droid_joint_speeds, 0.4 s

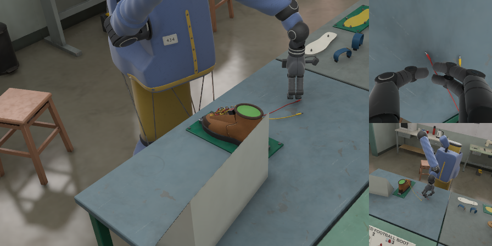R joints 135 -7 -129 94 -45 42 -136, 712 187 839, 0 -5 -100, 84 -54 3, 6, tips 0 -15 158, 15 13 160, -15 13 160. Torso joints 407. Base. Camera 1942 -880 1911, -73 35 -59, 49 87 -9

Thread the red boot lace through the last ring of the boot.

[-0.08, -0.07, -0.03, -0.04, 0.01, -0.05, 0.01, 0.96, 0.000, 0.000, 0.000, 0.000, 0.000, 0.000, 0.000, 0.000, 0.000, 0.000, 0.000, 0.000, 0.000]
